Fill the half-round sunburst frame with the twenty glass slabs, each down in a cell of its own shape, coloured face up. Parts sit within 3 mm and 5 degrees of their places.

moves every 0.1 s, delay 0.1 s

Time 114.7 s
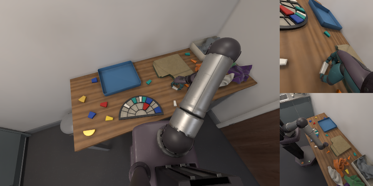C560 R575694374500600500416500554026t515518624i516575625m506544569r490540562l479539556e574566329

R497482499500501500500m500500497r500500497l500500498
R486472497499503500500
R472464493499507500500m500500497r499501498l500501498
R451465488498512501500e472459478
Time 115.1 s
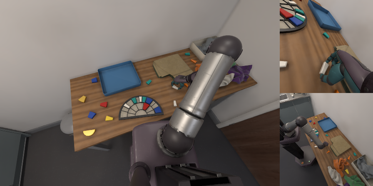C560 R574690374500600500416500555026t515518624i515575625m506544566r491540558l479540553e571562328

R434471483497517501500e470459476
R421481480497520502500m500501499r500501499l500501499
R417489477497521502500
R420495475497519502500
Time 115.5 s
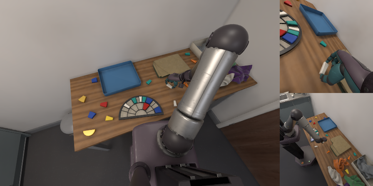C560 R556680370498600498426500567026t515518624i515575625m506544564r490541557l479541552e563550321

R426498474497517502500r500502499
R435499474497516502500
R440500474497515502500
R443501474497514502500
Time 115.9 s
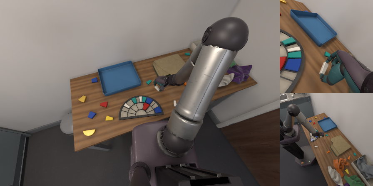C560 R532679363496600496441501580027t515518624i515575625m506545563r490543556l478541551e556544318

R444502474497514502500
R444506473498514502500
R445510472498515502500
R450514473499514501500
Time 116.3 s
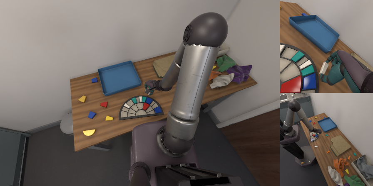C560 R514680356492599493453502588027t515518624i515575625m506545563r490543556l478541551e540542319

R458517476499512501500
R469517481500510500500
R479515486500507500500
R488510492500504500500
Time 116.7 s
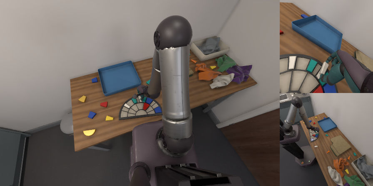C560 R500685348490599493466503594027t515518624i515575625m506545563r490543556l478541551e521546321

hold
hold
hold
hold
